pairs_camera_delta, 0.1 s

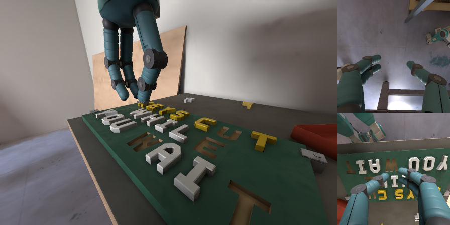R -50 -33 171, -1 94 35, -72 -24 65, 20, tips 0 -19 145, 12 18 146, -12 18 147. L -547 -112 245, 0 94 35, 70 25 -67, 56, tips 0 37 145, 12 -35 147, -12 -36 146. Base. Camera 131, 0 -94 -34

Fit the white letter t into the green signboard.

R: position x=+0 y=+0 z=+0 grip=+1 thumb thumb_x=+0 thumb_y=+0 thumb_z=+0 index index_x=+0 index_y=+0 index_z=+0 middle middle_x=+0 middle_y=+0 middle_z=-1 | L: position x=+0 y=+0 z=+0 grip=-1 thumb thumb_x=+0 thumb_y=+0 thumb_z=+0 index index_x=+0 index_y=-1 index_z=+0 middle middle_x=+0 middle_y=+0 middle_z=+0 | base forward=-13 left=-30 turn_left=+0.0
